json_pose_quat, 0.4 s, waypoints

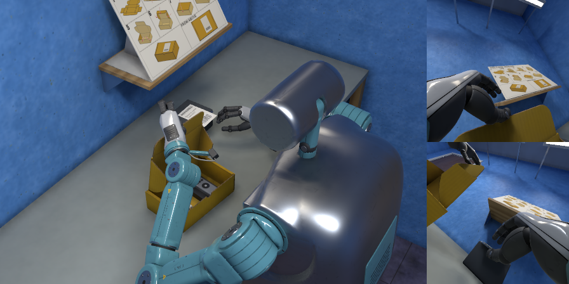R 527 -374 930, 78 46 -42, 36 21 91, 23, tips 15 28 125, 21 66 126, 4 66 126. L 500 -91 1159, 52 -75 -42, -56 7 -82, 41, tips 18 -24 124, 21 -80 125, 4 -81 125. Base. Camera -299 869 2138, 43 -62 -65, -82 -57 -1
{"right": {"position": [0.527, -0.374, 0.930], "rotation": [0.268, 0.418, 0.731, 0.468], "gripper": 0.023, "thumb": [0.015, 0.028, 0.125], "index": [0.021, 0.066, 0.126], "middle": [0.004, 0.066, 0.126]}, "left": {"position": [0.500, -0.091, 1.159], "rotation": [0.046, -0.420, 0.731, -0.536], "gripper": 0.041, "thumb": [0.018, -0.024, 0.124], "index": [0.021, -0.080, 0.125], "middle": [0.004, -0.081, 0.125]}, "base": [0.000, 0.000, 0.000]}

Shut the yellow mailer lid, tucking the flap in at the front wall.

{"right": {"position": [0.528, -0.374, 0.929], "gripper": 0.024, "thumb": [0.016, 0.028, 0.124], "index": [0.021, 0.067, 0.126], "middle": [0.004, 0.066, 0.125]}, "left": {"position": [0.481, -0.091, 1.106], "rotation": [0.059, -0.414, 0.729, -0.542], "gripper": 0.061, "thumb": [0.012, -0.002, 0.124]}}
